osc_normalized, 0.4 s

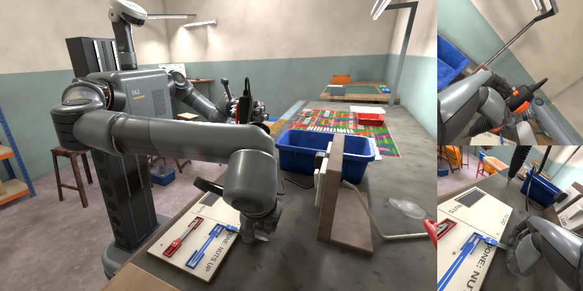R 639 -300 6, -13 -3 -99, 14 99 -5, 0, tips 17 34 108, 25 54 110, 6 45 64, -13 40 58. L 553 -99 222, 14 -99 -2, -99 -14 -1, 40, tips 16 -18 124, 26 -75 124, 6 -75 125, -13 -39 59. Base. Camera 751 -664 370, -42 83 -37, 90 43 -5

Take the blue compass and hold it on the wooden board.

[0.000, 0.000, 0.000, 0.000, 0.000, 0.000, 0.99, 0.000, 0.000, 0.000, 0.000, 0.000, 0.000, 0.000, 0.000, 0.000, 0.000, 0.000, 0.000, 0.000, 0.000, 0.000, 0.000, 0.000, 0.000, 0.47, 0.000, 0.000, 0.000, 0.000, 0.000, 0.000, 0.000, 0.000, 0.000, 0.000, 0.000, 0.000, 0.000, 0.000, 0.000]
